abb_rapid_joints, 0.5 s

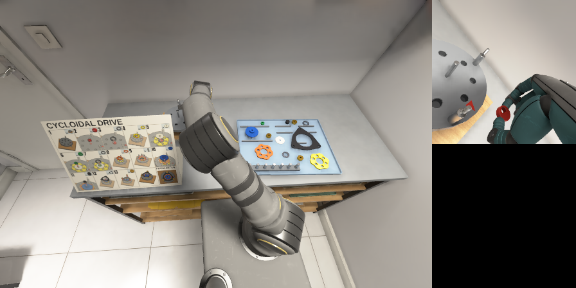R joints -58 41 -50 94 45 25 -16, 573 176 125, 0 0 -100, 100 9 0, 8, tips 14 25 90, 15 52 92, 6 38 53. Torso joints 530. Base. Head -6 57. Camera 10 152 690, 55 -6 -83, -10 -99 0
MoveAbsJ [-58.0,40.8,-50.0,94.1,45.4,25.3,-15.7], vmax, fine, tool0;
g_MoveTo 7.6;
Set_thumb [14.4,24.9,90.0];
Set_index [14.9,52.3,91.9];
Set_middle [5.5,37.9,53.0];
Set_torso [530.5];
Set_base [0.0,0.0,0.0];
Set_head [-5.9,56.6];

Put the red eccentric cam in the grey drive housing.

MoveAbsJ [-58.4,46.7,-47.5,78.8,44.8,33.2,-15.2], vmax, fine, tool0;
g_MoveTo 0.0;
Set_thumb [14.6,27.6,88.7];
Set_index [15.8,47.3,89.8];
Set_middle [5.5,37.5,53.2];
Set_base [0.1,-0.1,0.0];
